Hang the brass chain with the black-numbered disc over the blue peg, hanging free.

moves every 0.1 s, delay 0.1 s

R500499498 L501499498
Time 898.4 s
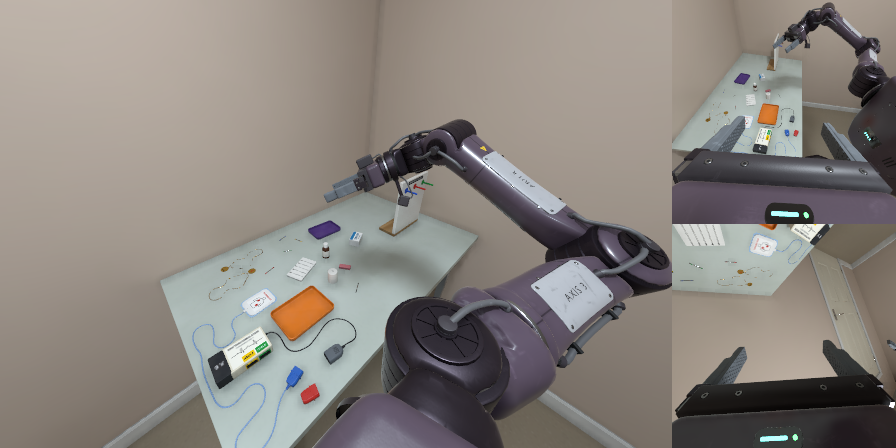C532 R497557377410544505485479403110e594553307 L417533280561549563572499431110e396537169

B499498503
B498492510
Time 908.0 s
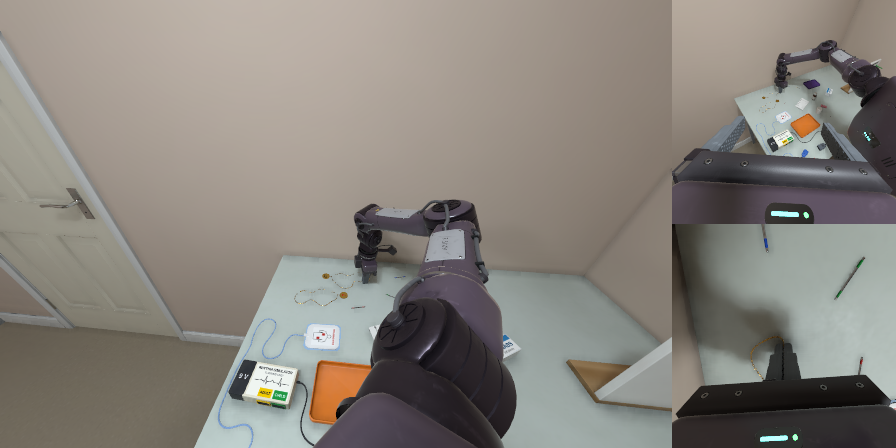C532 R530663403500600500509500400001e560561343 L417533279561549563572499431110e396537169

hold
R500496499
R500492499501500500500
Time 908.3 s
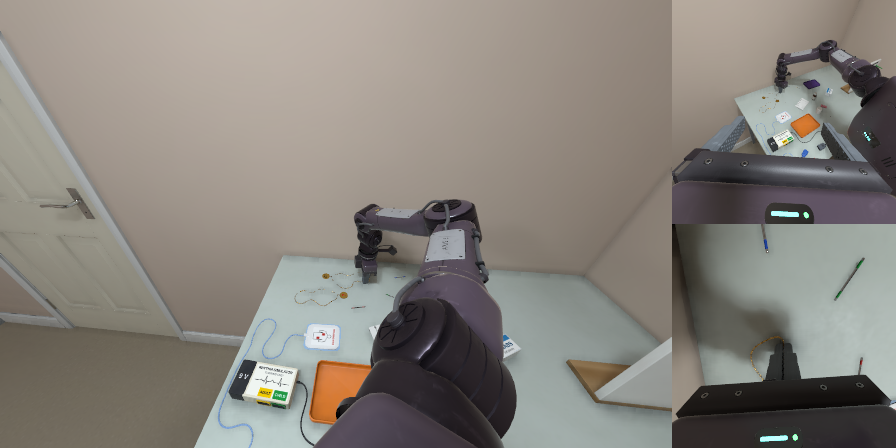C532 R530663403500600500509500400001e560560343 L417533279561549563572499431110e396537169

R500486499503499500500
R500479498505499500500
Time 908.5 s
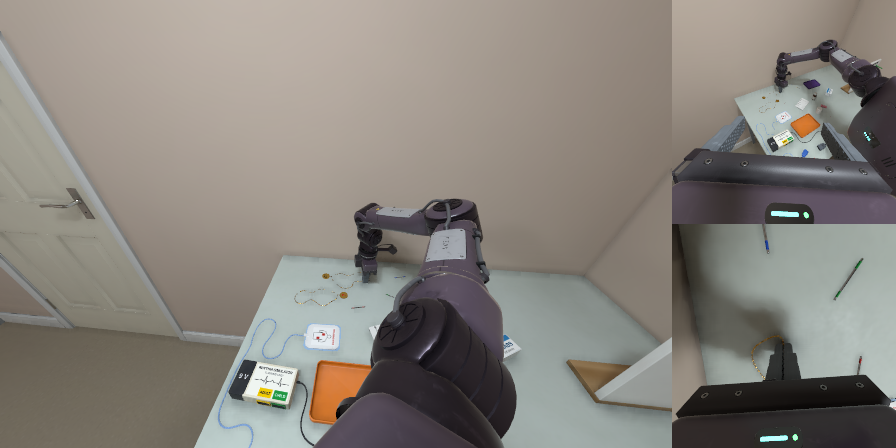C532 R530661403500600501509501400001e562558342 L417533279561549563572499431110e396537169

R501471498507499500500
R501464498508499500500
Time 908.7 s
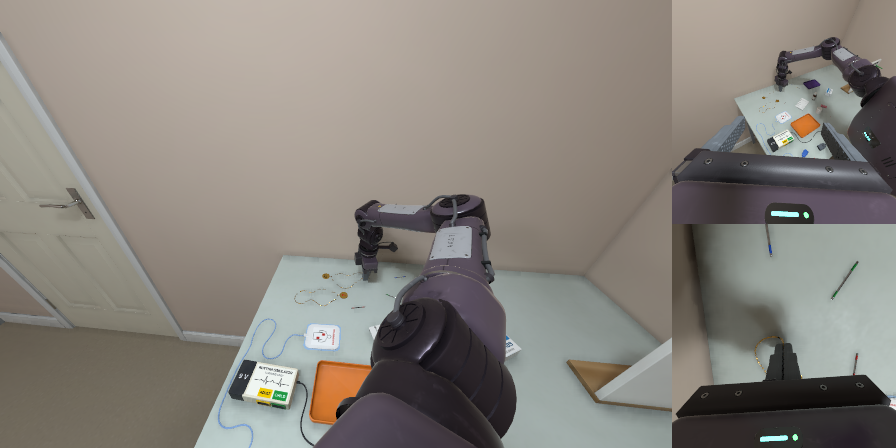C532 R530656403500600506510506401001e565553340 L417533279561549563572499431110e396537169

R500459499509499500500
R500455499510498500500
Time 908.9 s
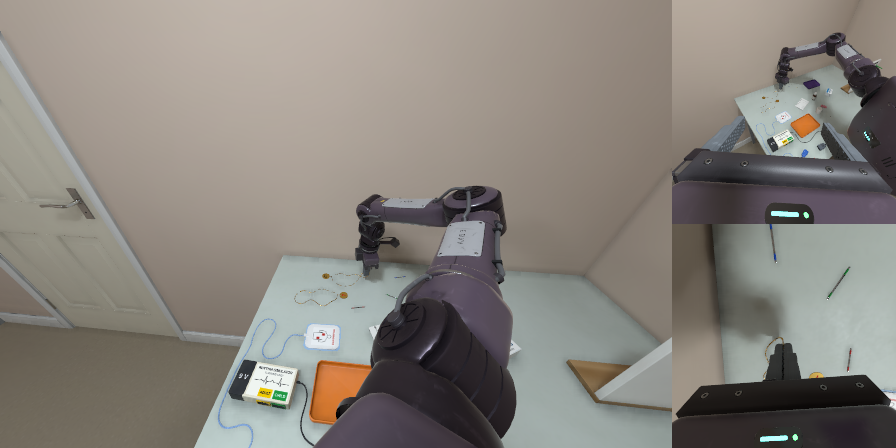C532 R530648403500599512511512401001e569547337 L417533279561549563572499431110e396537169

R500452499511498499500
R501450499512498499500e517483481
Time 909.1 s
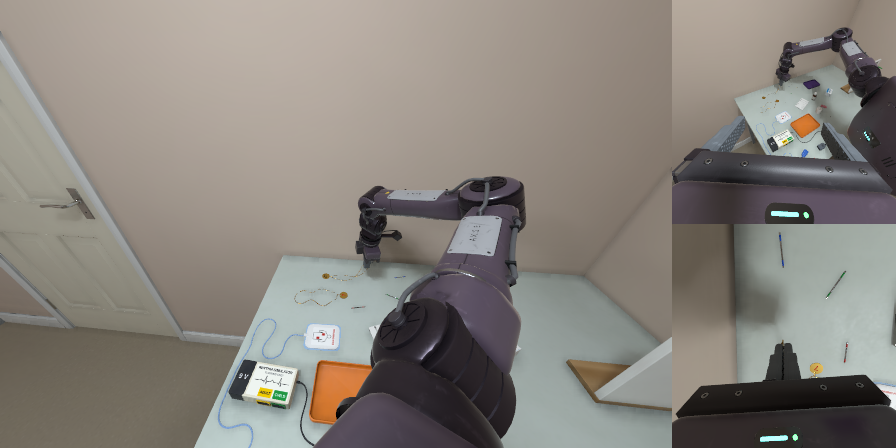C532 R530637404500598521513520403001e573542332 L417533279561549563572499431110e396537169

R500449499512498500500e516484480
R501449499511499500500e513484481
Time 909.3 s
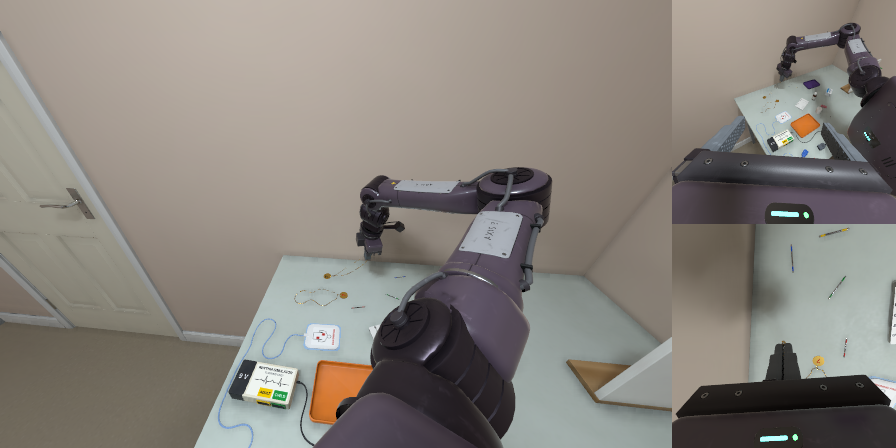C532 R530626404500595530514529406001e577538327 L417533279561549563572499431110e396537169

R501449498511499499500e510486483
R500449499510498499500e509489484
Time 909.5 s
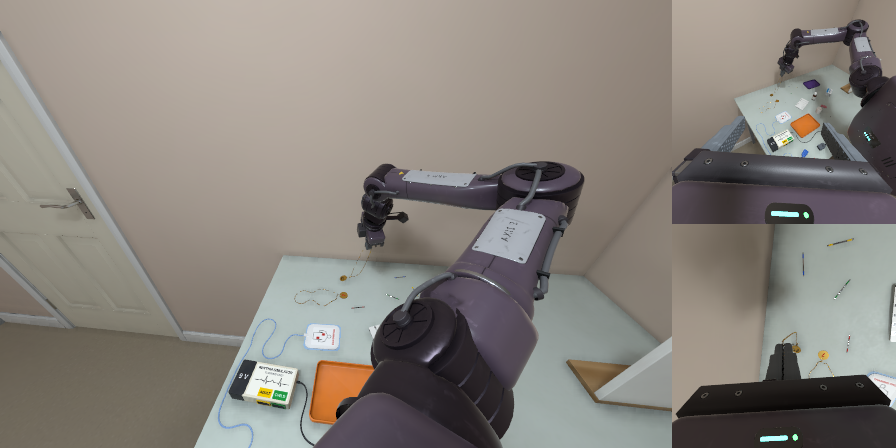C532 R530615404500593538515537409001e580534323 L417533279561549563572499431110e396537169

R500450499508498499500e506491488
R501452499506499499500e501486490
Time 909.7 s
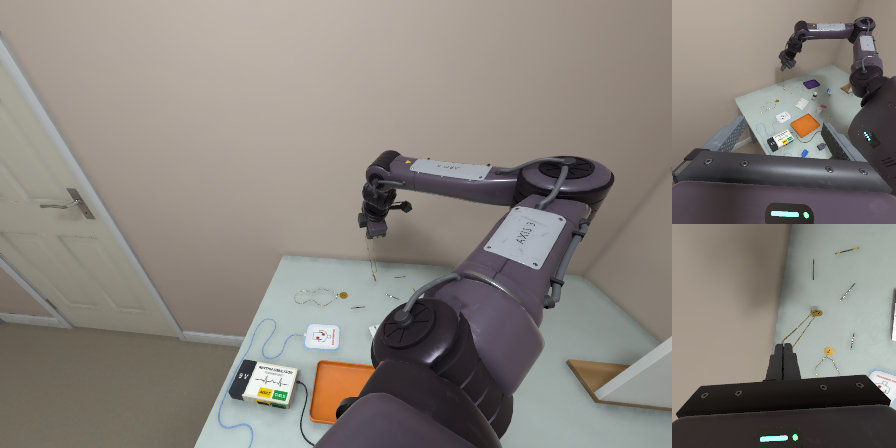C532 R530601404501589546517545413001e581532320 L417533279561549563572499431110e396537169

R501459499503499500500e496477490
R500468498501499500500e492474491
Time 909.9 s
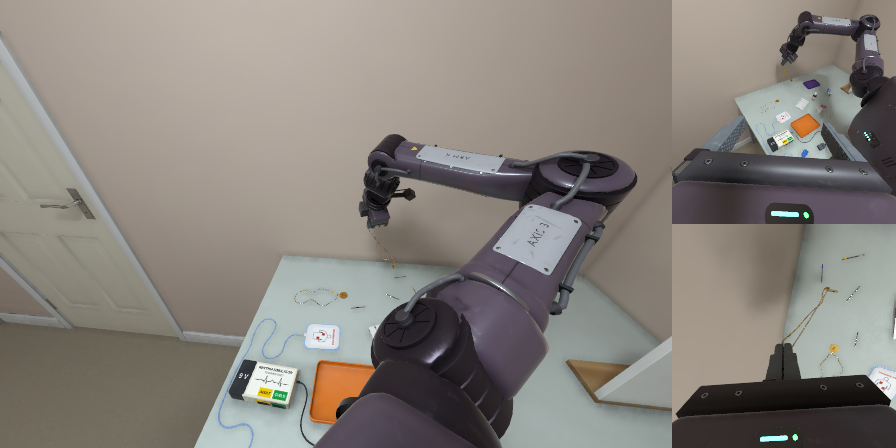C532 R530593404501588548518547414001e581527317 L417533279561549563572499431110e396537169

R500477499501499500500e493482495
R500486499
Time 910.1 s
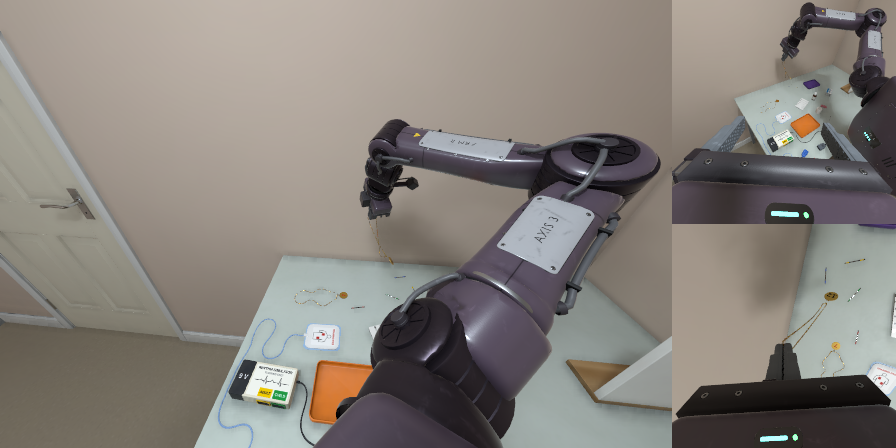C532 R530587404500587549519548414001e579523315 L417533279561549563572499431110e396537169

R501493499
hold
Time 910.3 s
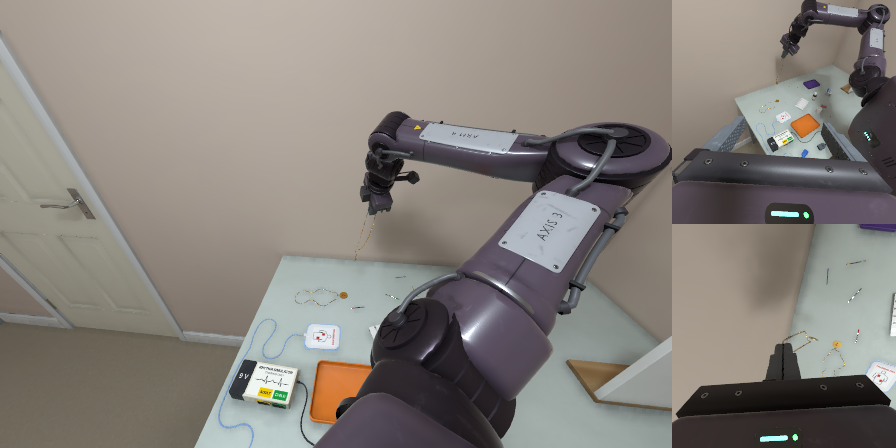C532 R530585404500587549519548414001e580522315 L417534280561549563572499431110e396537169

hold
R500499498
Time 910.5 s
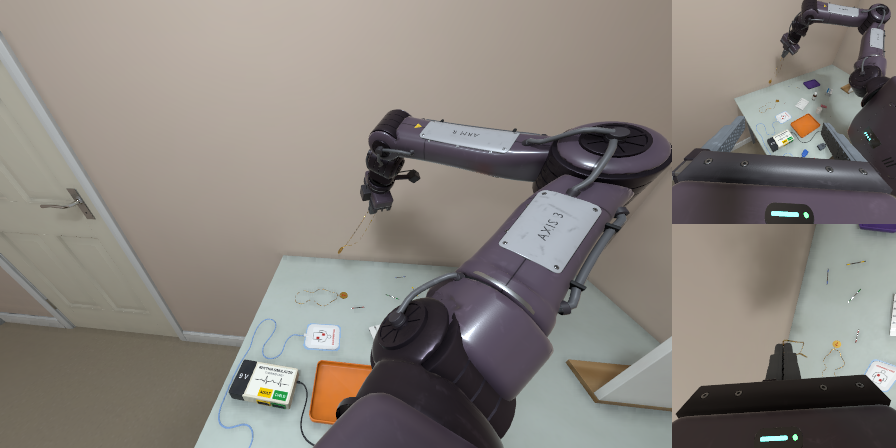C532 R530585404500587549519548414001e579522315 L417534280561549563572499431110e396537169

hold
hold
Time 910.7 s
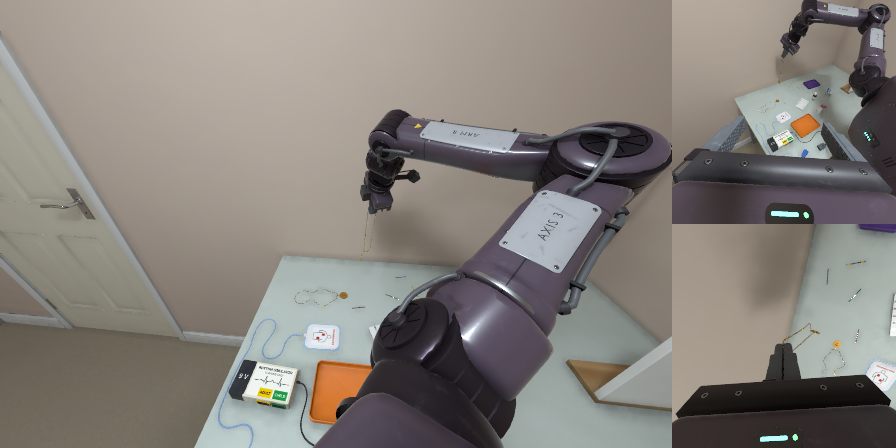C532 R530585404500587549519548414001e579522315 L417534279561549563572499431110e396537169

hold
hold
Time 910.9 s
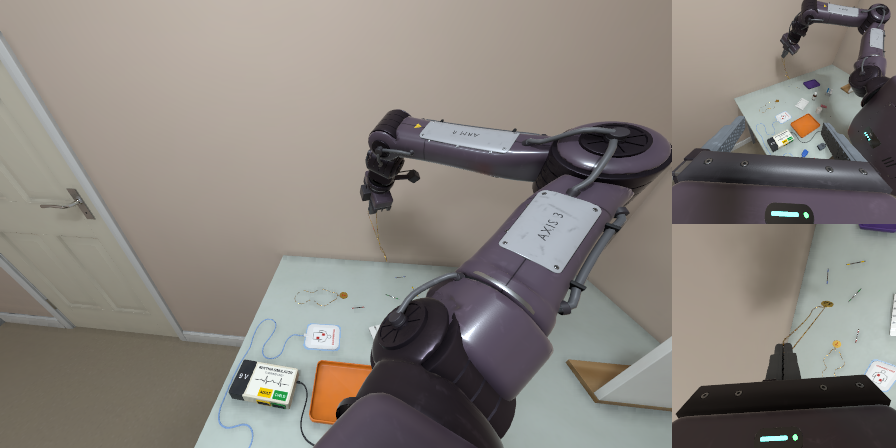C532 R530585404500587549519548414001e579522315 L417534279561549563572499431110e396537169

hold
hold
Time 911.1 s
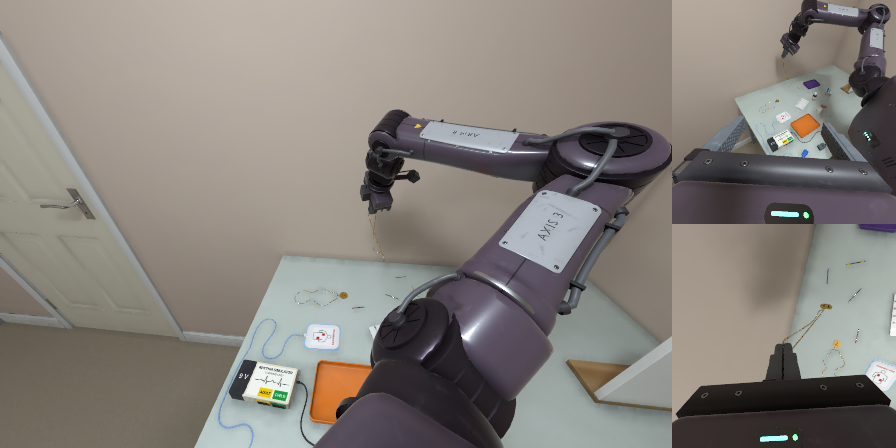C532 R530585404500587549519548414001e579522315 L417534279561549563572499431110e396537169

hold
hold
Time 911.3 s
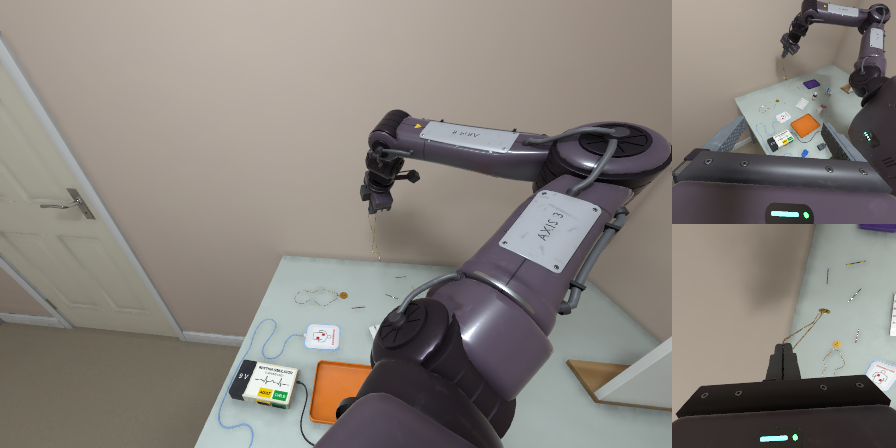C532 R530585404500587549519548414001e579522315 L417534279561549563572499431110e396537169

hold
hold
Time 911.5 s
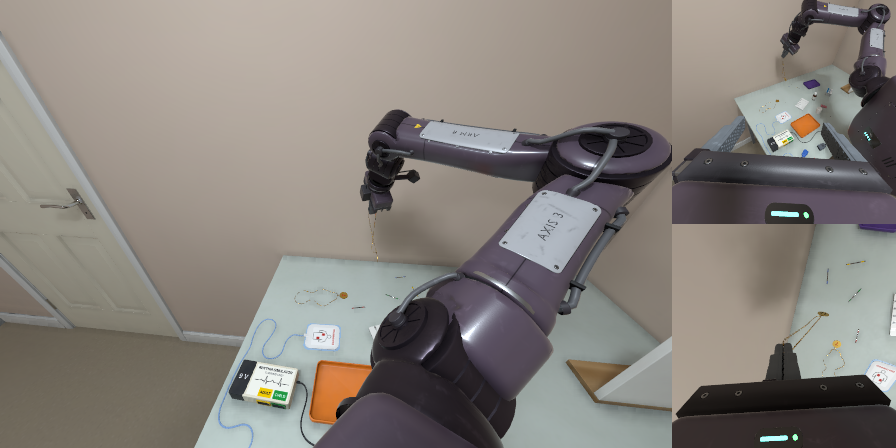C532 R530585404500587549519548414001e579522315 L417534279561549563572499431110e396537169

hold
hold
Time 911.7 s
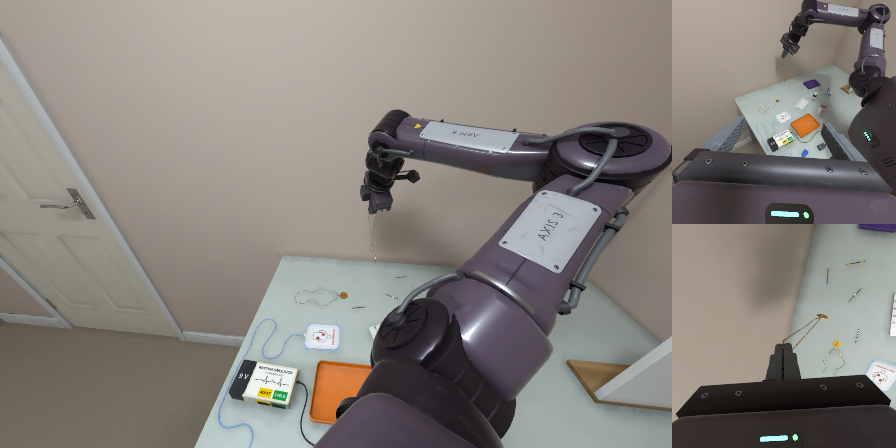C532 R530585404500587549519548414001e579522315 L417534279561549563572499431110e396537169

hold
hold
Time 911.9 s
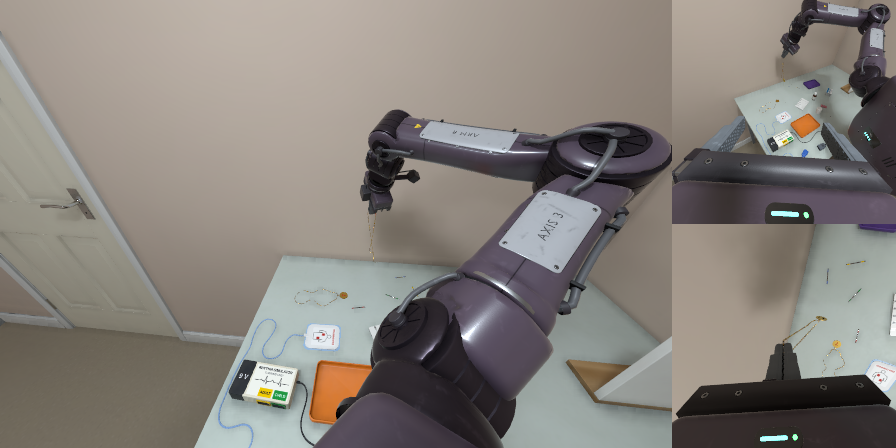C532 R530585404500587549519548414001e579522315 L417534279561549563572499431110e396537169

hold
hold
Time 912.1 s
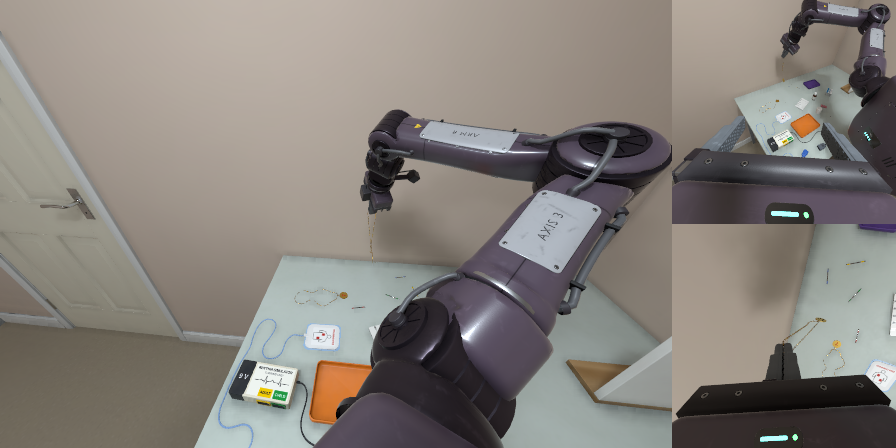C532 R530585404500587549519548414001e579522315 L417534279561549563572499431110e396537169

hold
hold
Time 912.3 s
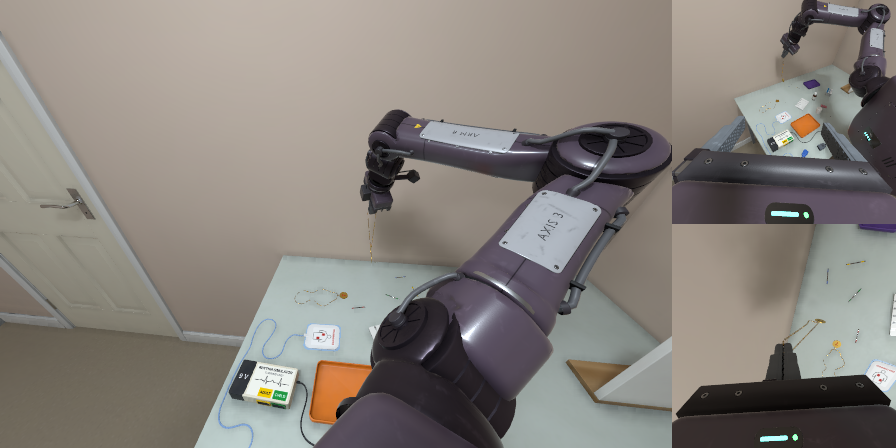C532 R530585404500587549519548414001e579522315 L417534279561549563572499431110e396537169

hold
hold
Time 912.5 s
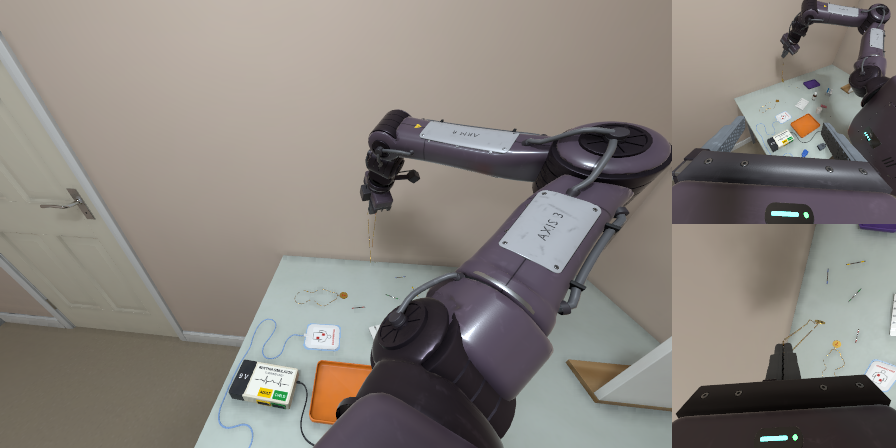C532 R530585404500587549519548414001e579522315 L417534279561549563572499431110e396537169

hold
hold
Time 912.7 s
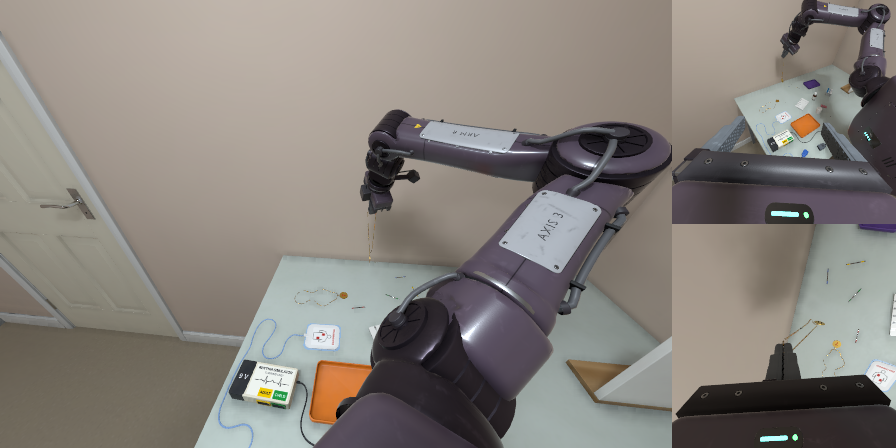C532 R530585404500587549519548414001e579522315 L417534279561549563572499431110e396537169

hold
hold
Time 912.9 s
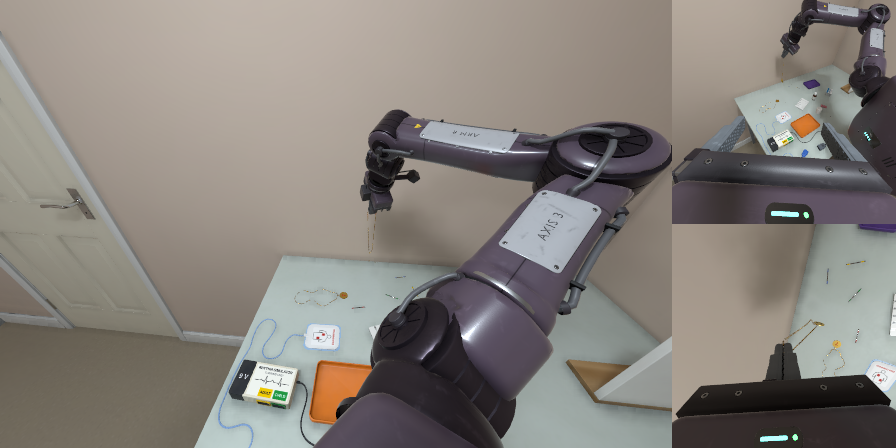C532 R530585404500587549519548414001e579522315 L417534279561549563572499431110e396537169

hold
hold
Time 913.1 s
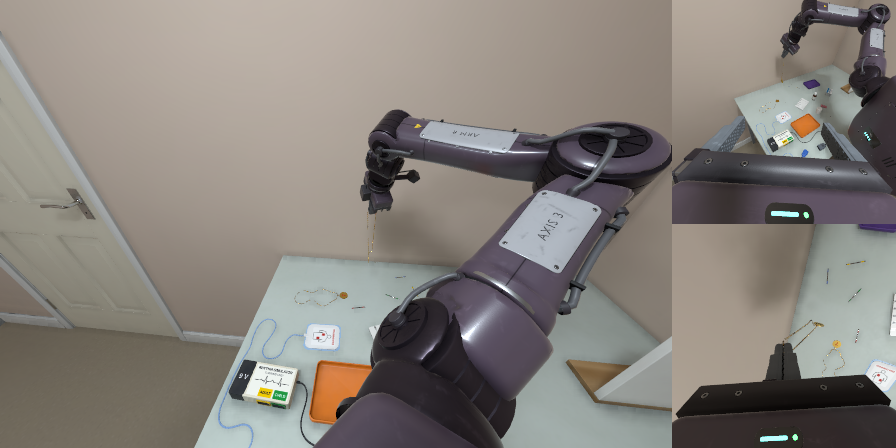C532 R530585404500587549519548414001e579522315 L417534279561549563572499431110e396537169

hold
hold
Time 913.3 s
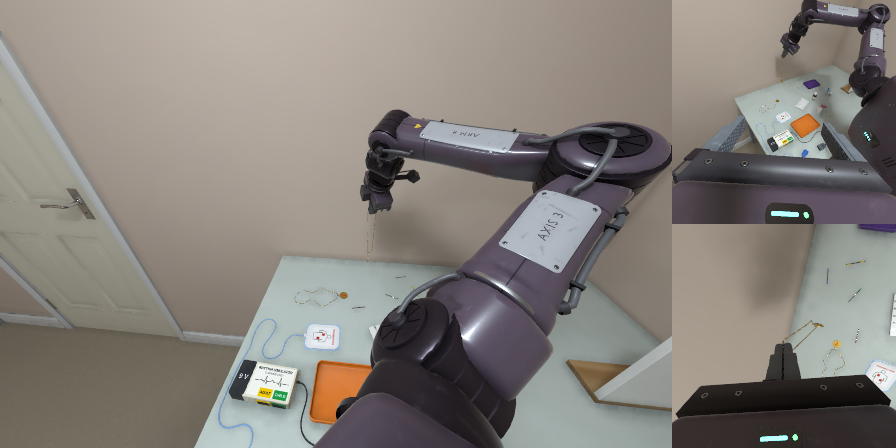C532 R530585404500587549519548414001e579522315 L417534279561549563572499431110e396537169

hold
hold
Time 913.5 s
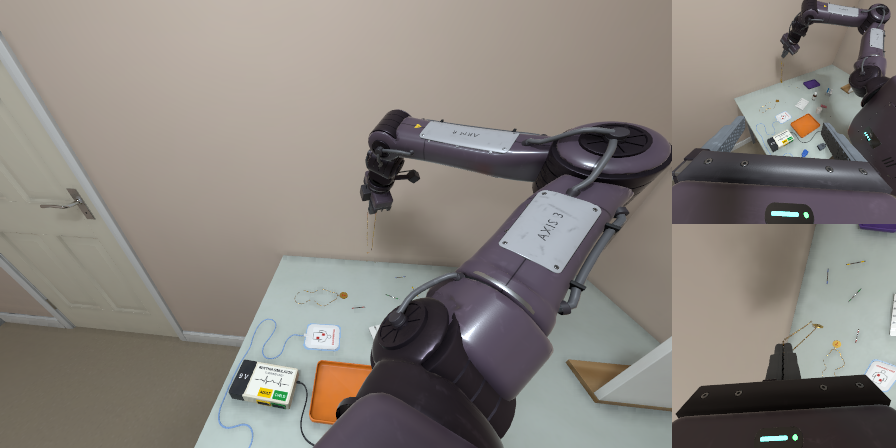C532 R530585404500587549519548414001e579522315 L417534279561549563572499431110e396537169

hold
hold
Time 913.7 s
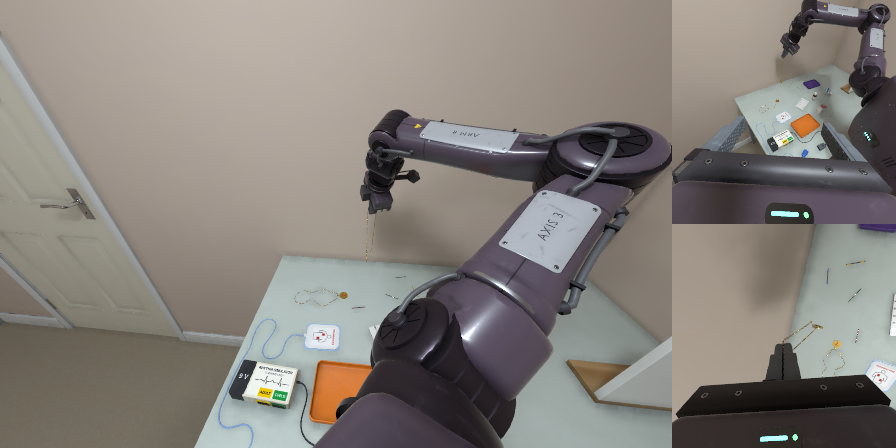C532 R530585404500587549519548414001e579522315 L417534279561549563572499431110e396537169

hold
hold
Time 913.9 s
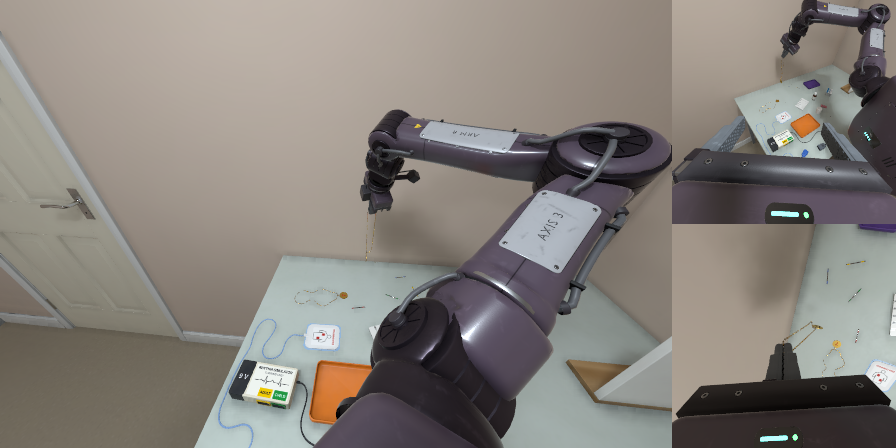C532 R530585404500587549519548414001e579522315 L417534279561549563572499431110e396537169

hold
hold
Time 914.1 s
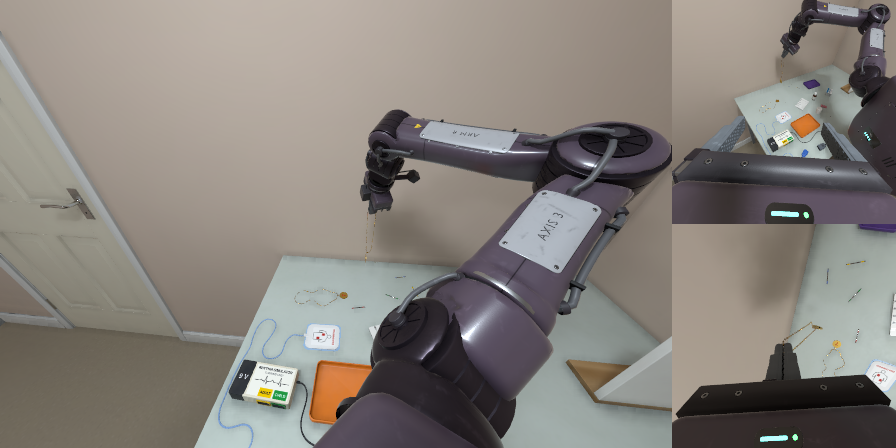C532 R530585404500587549519548414001e579522315 L417534279561549563572499431110e396537169

hold
hold
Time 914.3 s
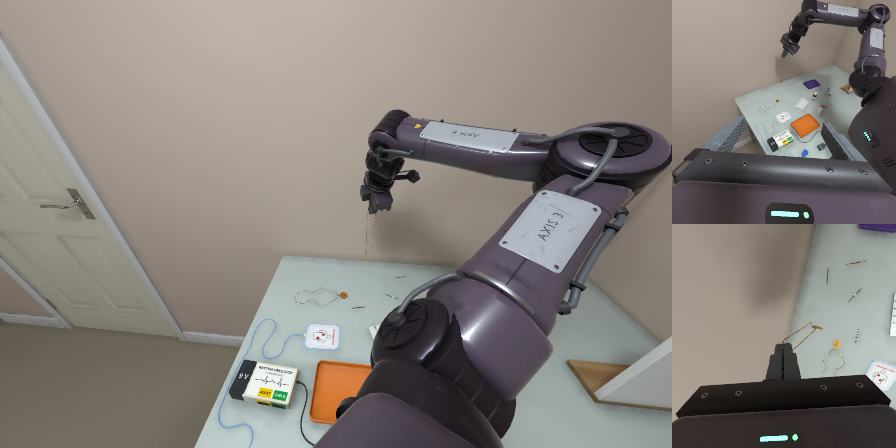C532 R530585404500587549519548414001e579522315 L417534279561549563572499431110e396537169

hold
B499500499
B493502496
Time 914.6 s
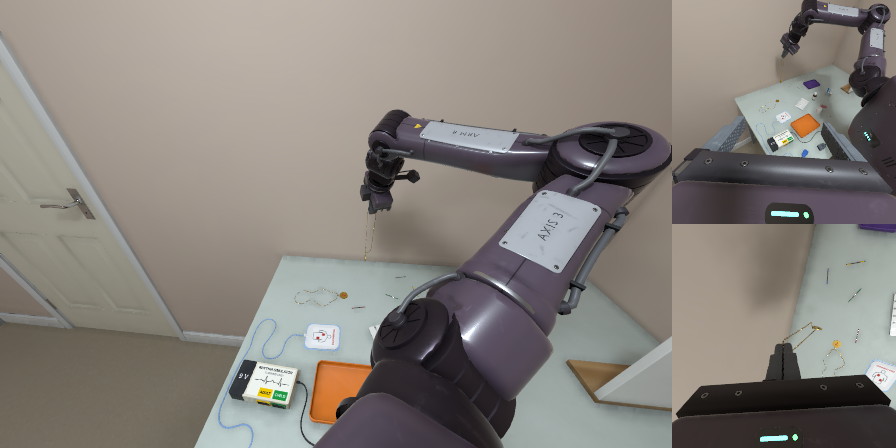C532 R530585404500587549519548414001e580522315 L417534279561549563572499431110e396537169

B484506490
B475510484
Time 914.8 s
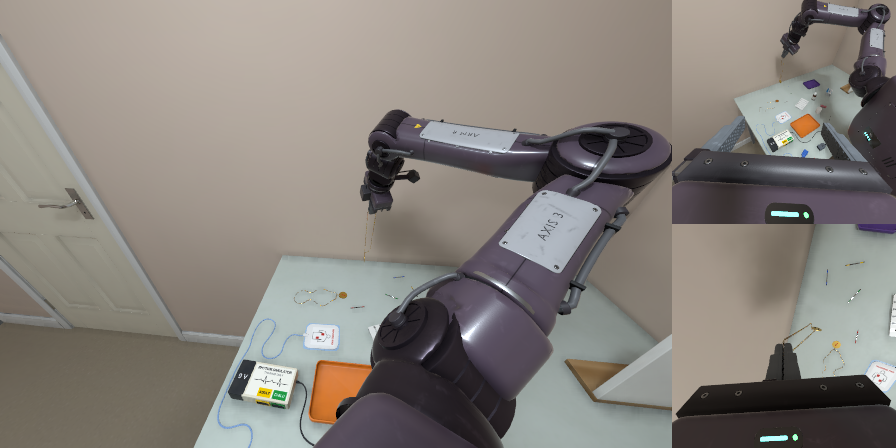C532 R530586403500587549519548414001e581522313 L417534279561549562572499431110e397537167

B467513478
B459516473
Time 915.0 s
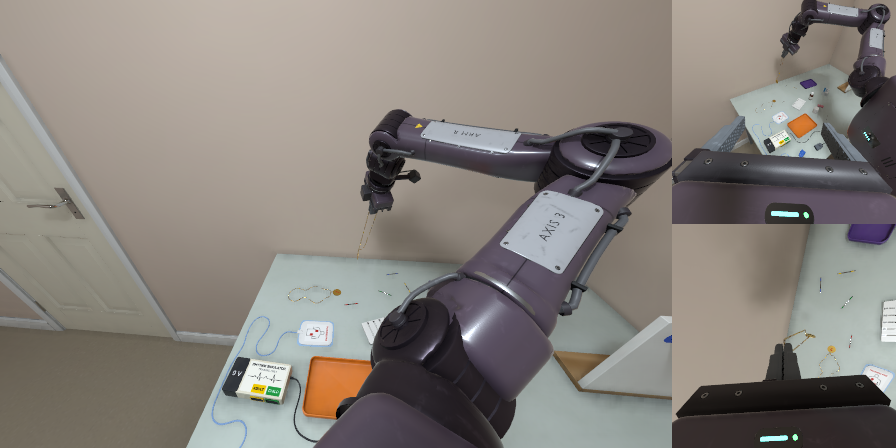C532 R531585403500587549519548414001e581522313 L417533279561549563572499431110e397537168

B453519469
B448521465
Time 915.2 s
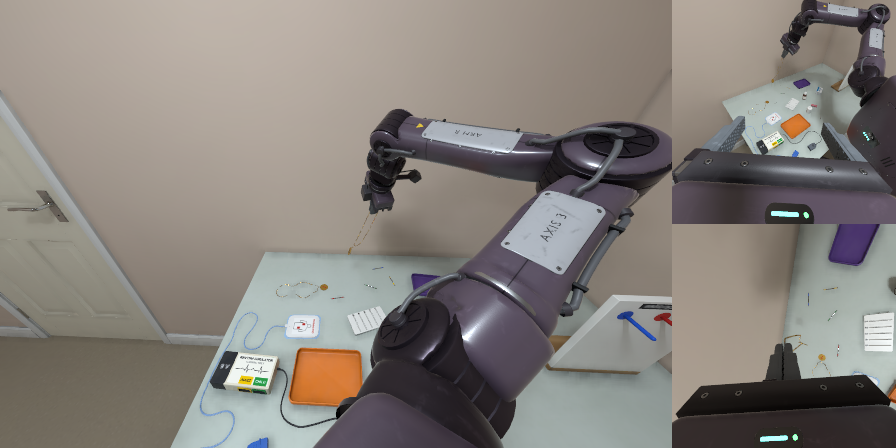C532 R530585403500587549519548414001e583522310 L417533279561549563572499431110e397537167

B444522462
B440524460
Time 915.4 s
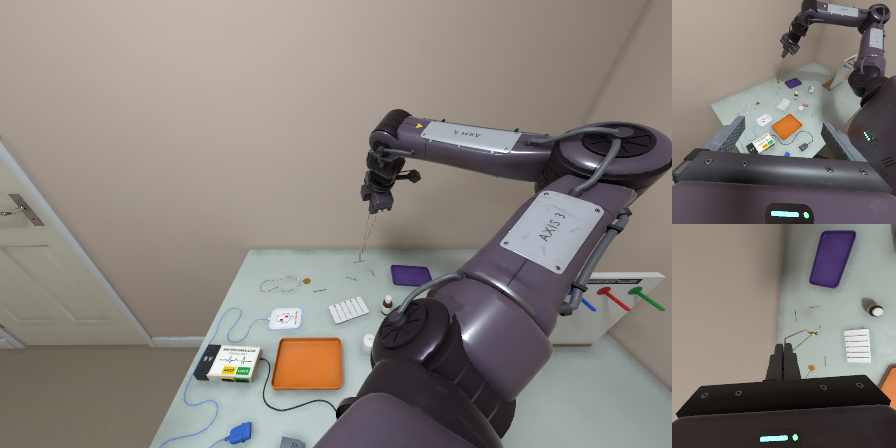C532 R530585403500587549519548414001e583522310 L417534279561549563572499431110e397537167

B438525459
B438525459
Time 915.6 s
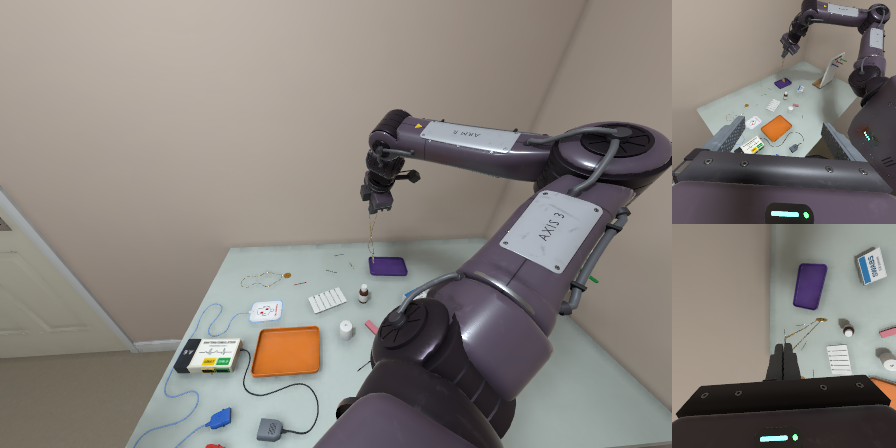C532 R530585403500587549519548414001e584522310 L417534279561549563572499431110e398537167

B439525459
B441524460
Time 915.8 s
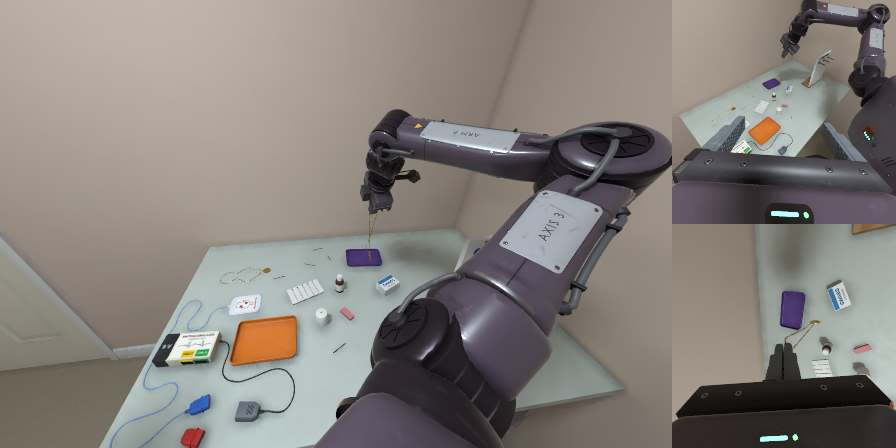C532 R530585404500587549519548414001e583522311 L417533279561549563572499431110e397537168

B445522463
B450520466
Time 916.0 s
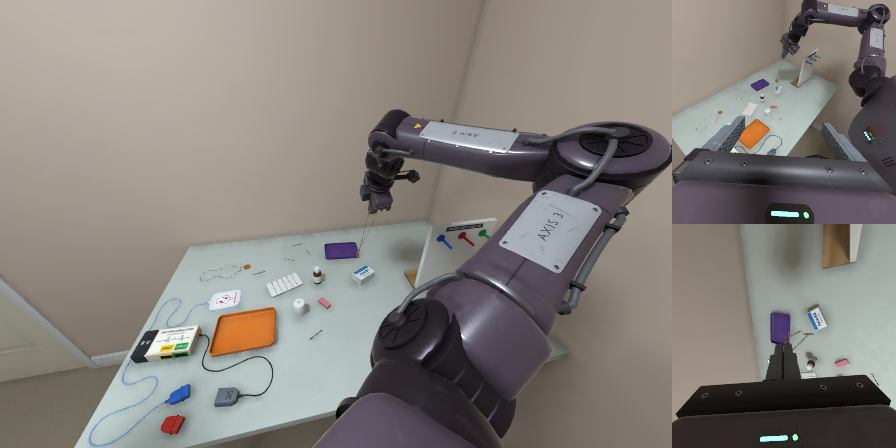C532 R529585404500587549519548414001e582522312 L416534279561549563572499431110e397537169

B455518470
B461515474
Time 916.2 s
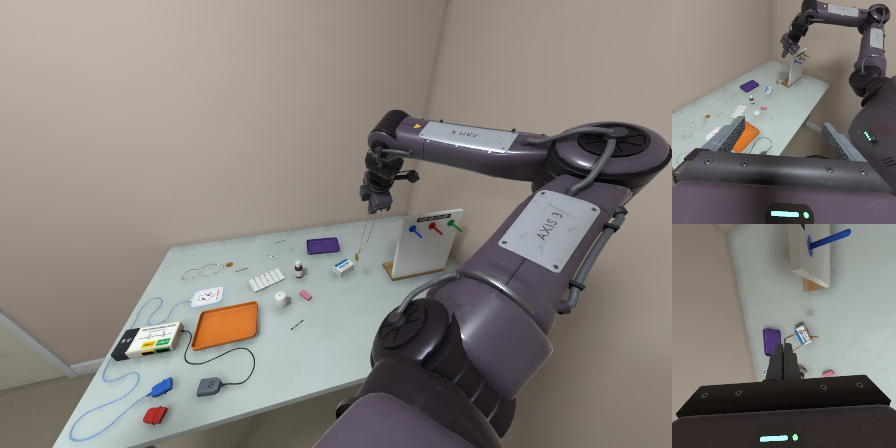C532 R529585404500587549519548414001e581522313 L416534280561549563572499431110e396537169

B469512480
B478509486
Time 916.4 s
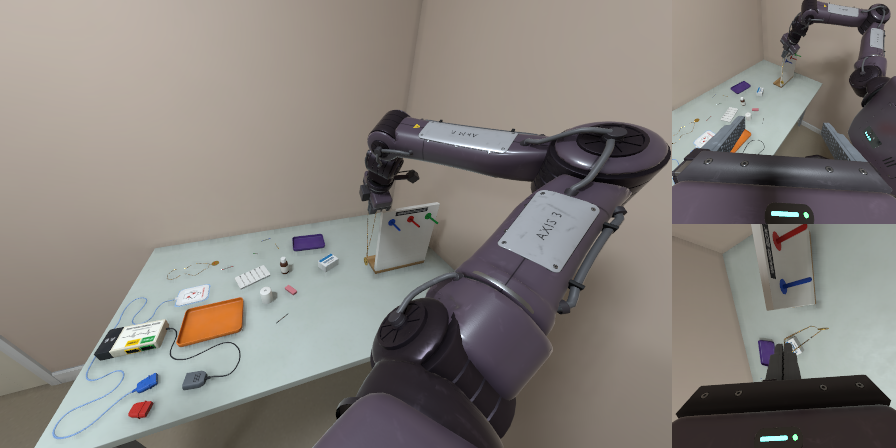C532 R529585404500587549519548414001e580523314 L416534280561549563572499431110e396537170

B487505491
hold
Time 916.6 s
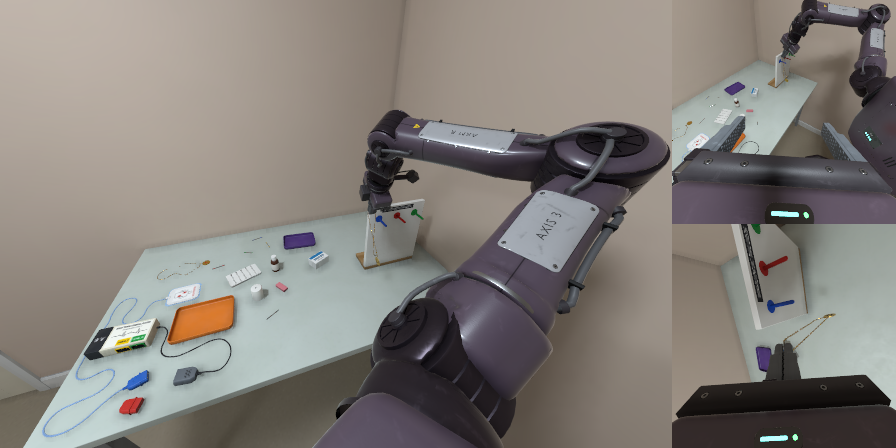C532 R529585404500587549519548414001e579523316 L416533280561549563572499431110e395537170

hold
hold
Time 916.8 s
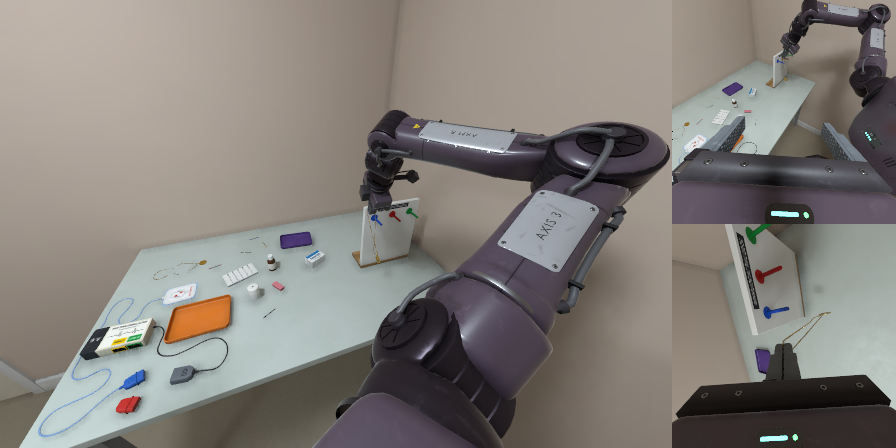C532 R529585404500587549519548414001e578523316 L416534280561549563572499431110e395537170

hold
hold
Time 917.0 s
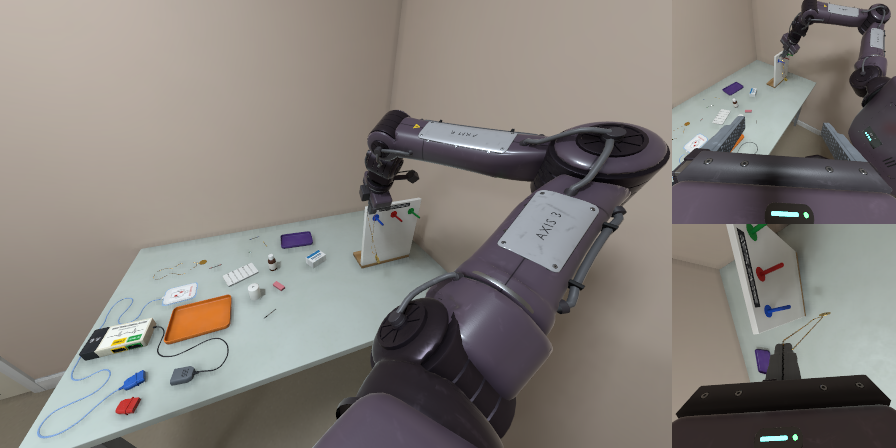C532 R530586404500587549519548414001e580522314 L417534280561549563572499431110e396537169

hold
hold
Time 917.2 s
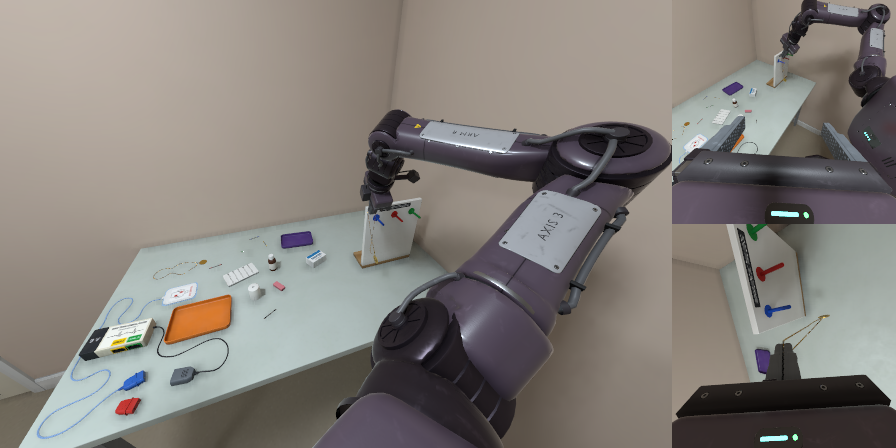C532 R530585404500587549519548414001e580522315 L417534279561549563572499431110e396537169

hold
hold
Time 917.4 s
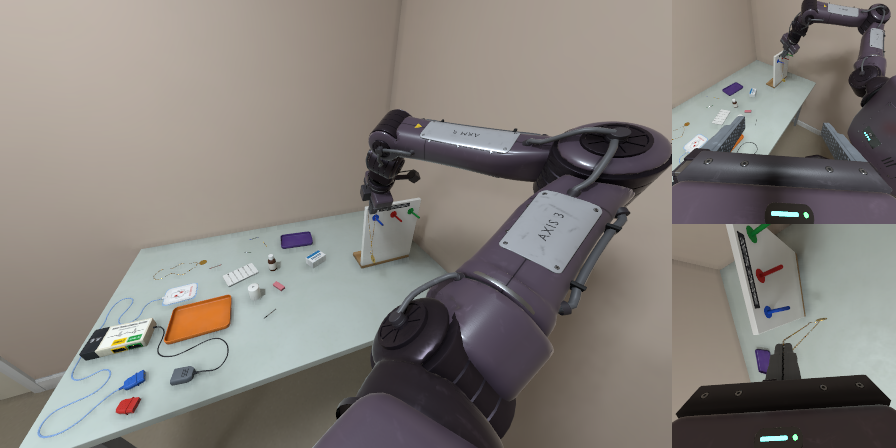C532 R530585404500587549519548414001e579522315 L417534279561549563572499431110e396537169

hold
hold
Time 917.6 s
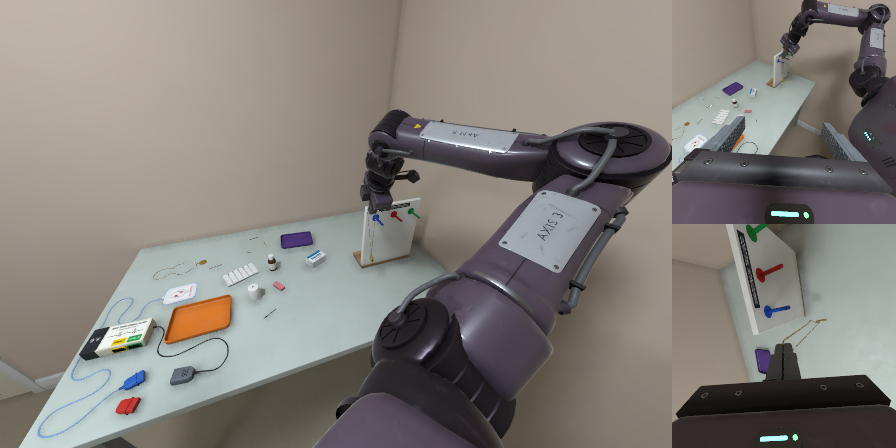C532 R530585404500587549519548414001e580522315 L417534280561549563572499431110e396537169

hold
hold
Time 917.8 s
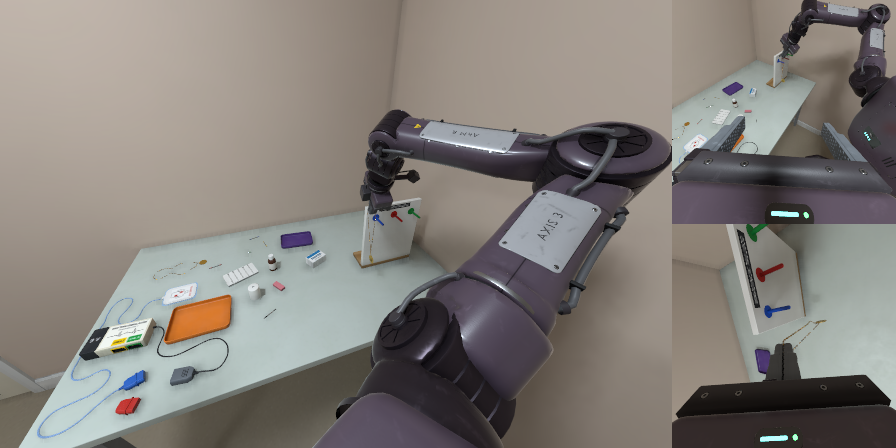C532 R530585404500587549519548414001e580522315 L417534279561549563572499431110e396537169

hold
hold
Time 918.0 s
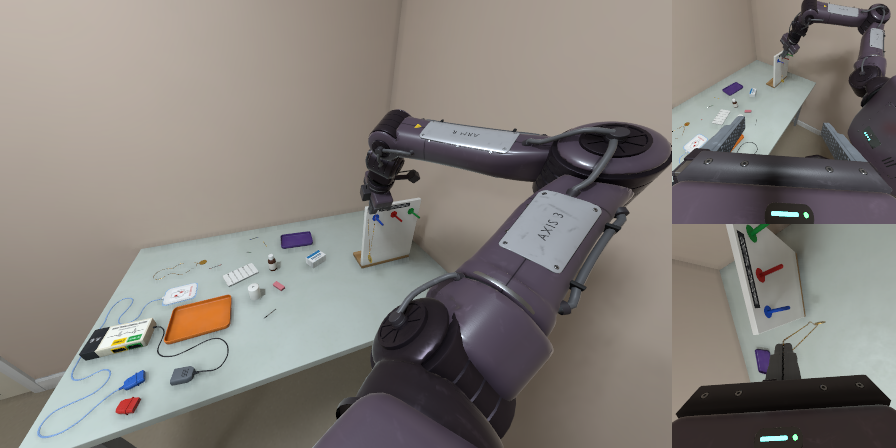C532 R530585404500587549519548414001e579522315 L417534279561549563572499431110e396537169

hold
hold
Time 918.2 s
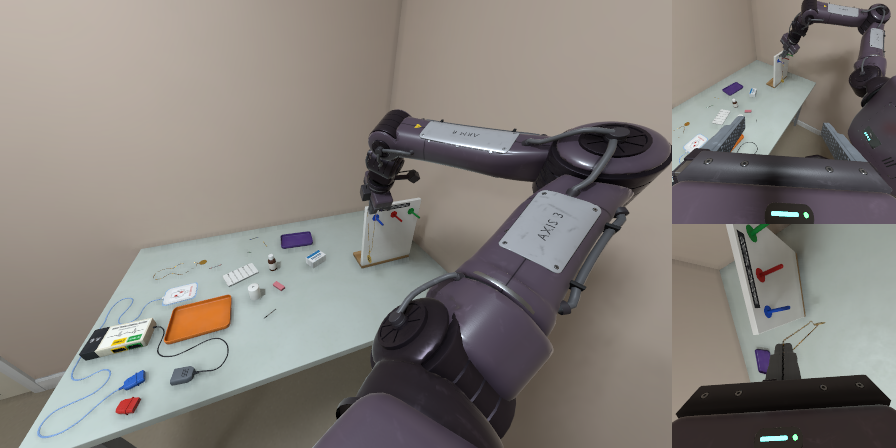C532 R530585404500587549519548414001e579522315 L417534279561549563572499431110e396537169

hold
R501498498
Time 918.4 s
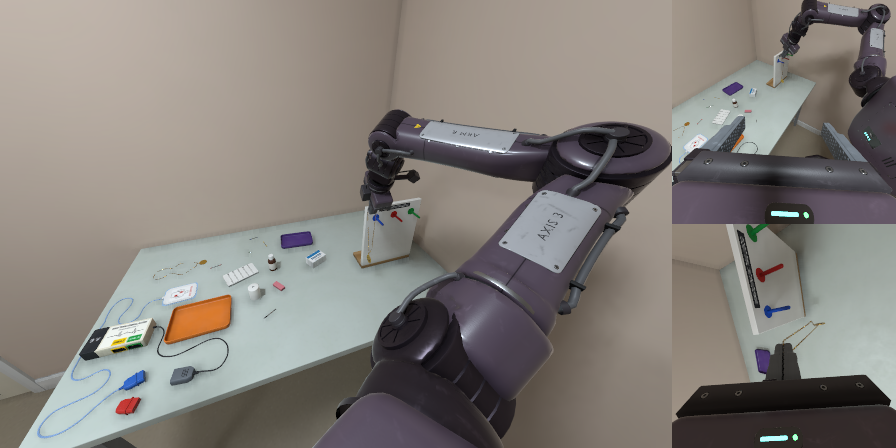C532 R530585404500587549519548414001e579522315 L417534279561549563572499431110e396537169

hold
hold
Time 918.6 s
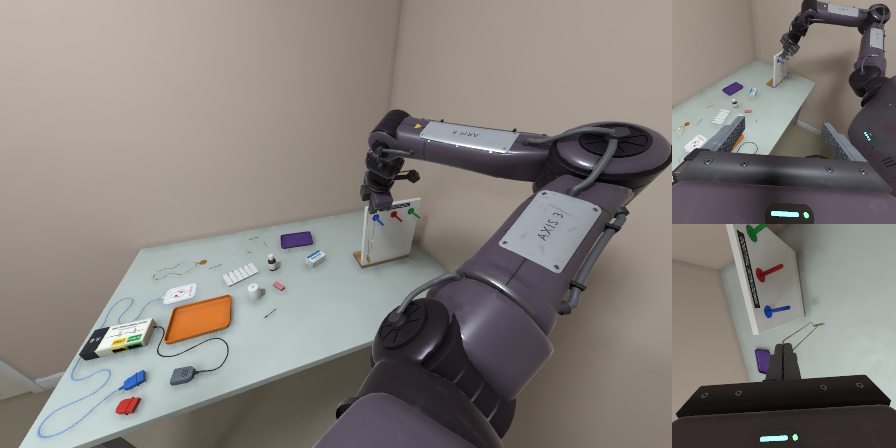C532 R530585404500587549519548414001e579522315 L417534279561549563572499431110e396537169

hold
hold
